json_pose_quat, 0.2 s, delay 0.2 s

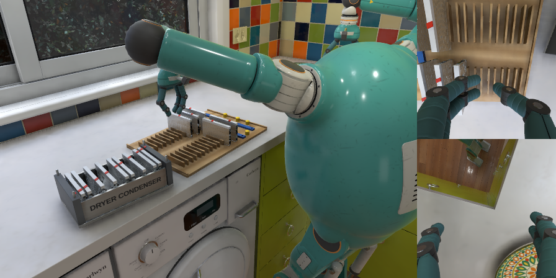R 311 -348 201, 1 1 -100, 84 54 1, 126, tips 0 -75 146, 12 74 147, -12 74 147. L 423 345 128, -1 1 -100, -25 97 1, 18, tips 0 18 145, 12 -17 147, -12 -17 146. Base. Camera -514 767 525, 77 -46 -45, -52 -85 -3
{"right": {"position": [0.311, -0.348, 0.201], "rotation": [0.002, 0.479, 0.878, 0.004], "gripper": 0.126, "thumb": [0.000, -0.075, 0.146], "index": [0.012, 0.074, 0.147], "middle": [-0.012, 0.074, 0.147]}, "left": {"position": [0.423, 0.345, 0.128], "rotation": [0.003, 0.128, -0.992, -0.004], "gripper": 0.018, "thumb": [0.000, 0.018, 0.145], "index": [0.012, -0.017, 0.147], "middle": [-0.012, -0.017, 0.146]}, "base": [0.000, 0.000, 0.000]}

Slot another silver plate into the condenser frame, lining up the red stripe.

{"right": {"rotation": [0.002, 0.479, 0.878, 0.005]}, "left": {"position": [0.453, 0.297, 0.128], "rotation": [0.001, 0.135, -0.991, -0.001], "index": [0.012, -0.016, 0.147]}}
